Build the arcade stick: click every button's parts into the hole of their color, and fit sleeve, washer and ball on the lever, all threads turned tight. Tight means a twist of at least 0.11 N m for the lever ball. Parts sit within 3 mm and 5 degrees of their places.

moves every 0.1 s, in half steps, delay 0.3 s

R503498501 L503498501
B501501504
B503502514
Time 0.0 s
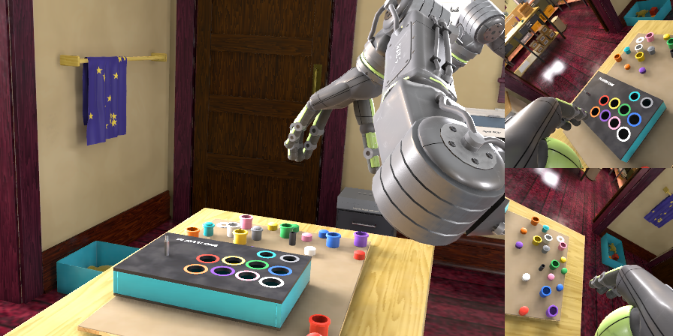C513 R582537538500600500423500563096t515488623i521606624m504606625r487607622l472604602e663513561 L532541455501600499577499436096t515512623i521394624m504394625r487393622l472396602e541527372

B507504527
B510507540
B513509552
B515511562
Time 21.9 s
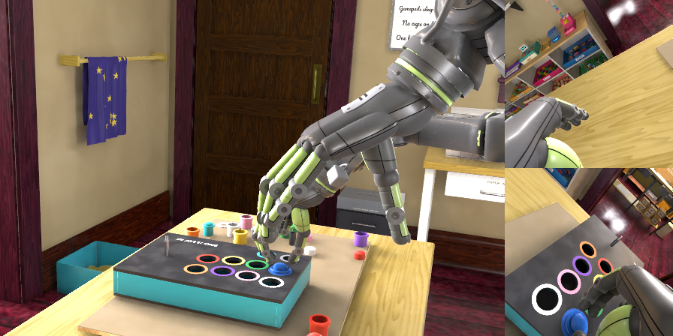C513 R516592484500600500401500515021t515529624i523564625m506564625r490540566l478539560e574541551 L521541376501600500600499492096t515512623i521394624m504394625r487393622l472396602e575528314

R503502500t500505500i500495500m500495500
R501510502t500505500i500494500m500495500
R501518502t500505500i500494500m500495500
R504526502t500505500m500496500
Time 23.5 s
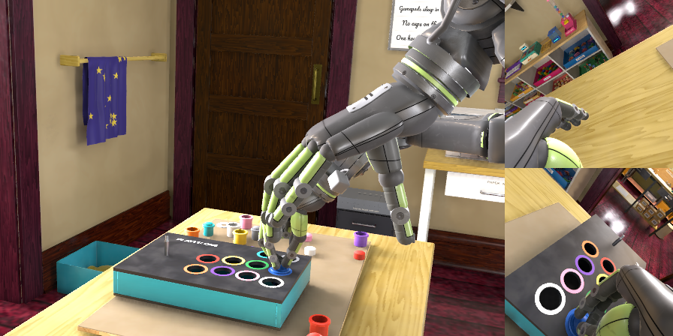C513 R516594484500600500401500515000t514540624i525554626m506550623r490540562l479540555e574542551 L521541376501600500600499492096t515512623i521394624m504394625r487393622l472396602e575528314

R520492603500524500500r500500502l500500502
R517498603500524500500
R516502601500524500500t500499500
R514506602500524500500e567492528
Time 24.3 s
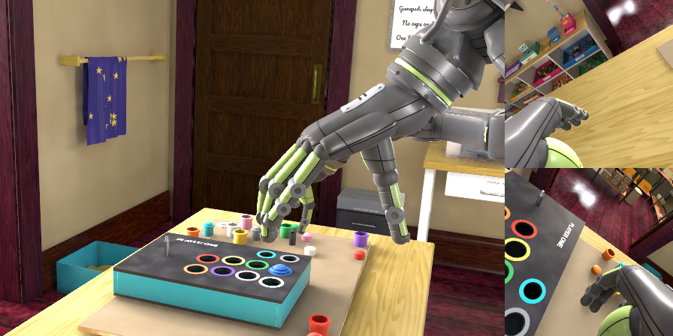C513 R521589521500600500410500544037t515521624i523573625m506573626r490540566l479539559e599539565 L520541376501600500600499492096t515512623i521394624m504394625r487393622l472396602e575527314

R515516599500524500500
R515518599500526500500
R516522598500526500500
R516524598501524502500
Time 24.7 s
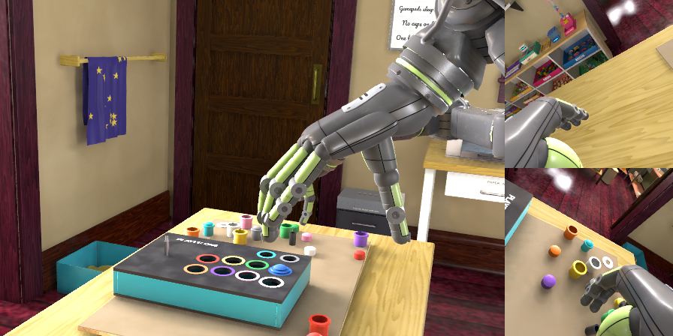C513 R525592543500600500420500560037t515521624i523573625m506573626r490540566l479539559e611538568 L521541376501600500600499492096t515512623i521394624m504394625r487393622l472396602e575527314

R515528594501524502500
R514528579500520500500
R510524559500516500500
R505512532
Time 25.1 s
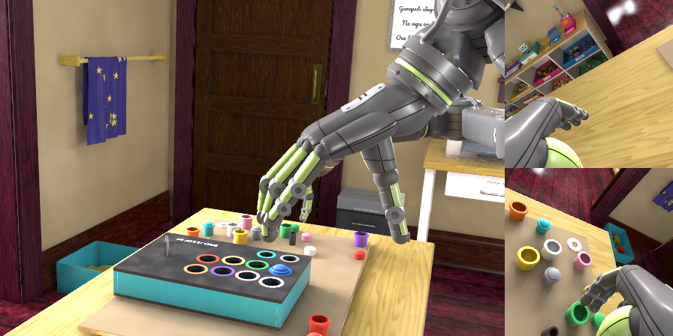C513 R528597565500600500432500573037t515521624i523573625m506573626r490540566l479539559e618538569 L520541376501600500600499492096t515512623i521394624m504394625r487393622l472396602e575527314

hold
hold
hold
hold
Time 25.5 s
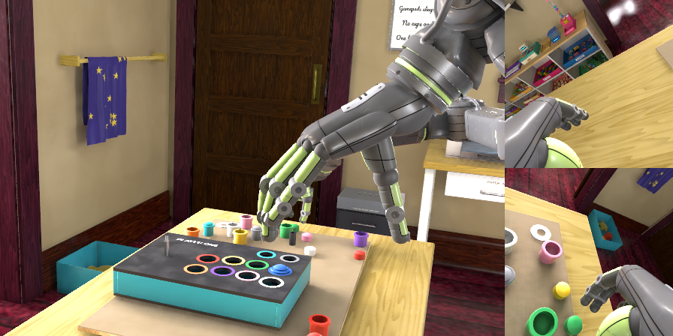C513 R530602578500600499441501581037t515521624i523573625m506573626r490540566l479539559e620539569 L520541376501600500600499492096t515512623i521394624m504394625r487393622l472396602e575527314

hold
R501498494
hold
hold
R502496499
